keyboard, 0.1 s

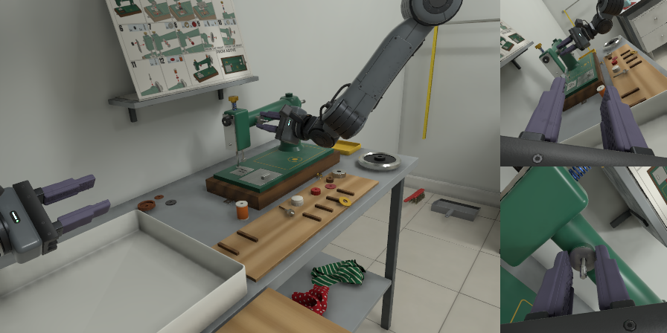R 21 251 994, -74 -1 68, 34 -87 36, 25. L -260 223 491, 68 0 74, 53 69 -49, 38. Base. Camera 449, -3 36 93, 100 7 0

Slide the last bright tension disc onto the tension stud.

R> a1 z15
